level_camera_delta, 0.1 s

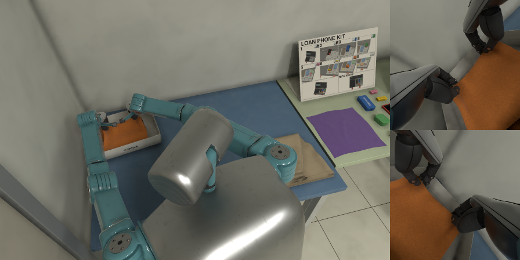R -328 907 884, -2 100 6, -48 -7 87, 0, tips 20 60 114, 22 77 129, 4 67 126. L -456 909 827, -2 100 6, 22 6 -97, 2, tips 20 -57 116, 22 -77 129, 4 -70 126. Base. Camera 1781, -4 75 66, 100 6 0

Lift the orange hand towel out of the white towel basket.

R500493499500500500501t500501500i500499500m500499500 L500492499500500500498t500496497i500504500m500504499 B500500500
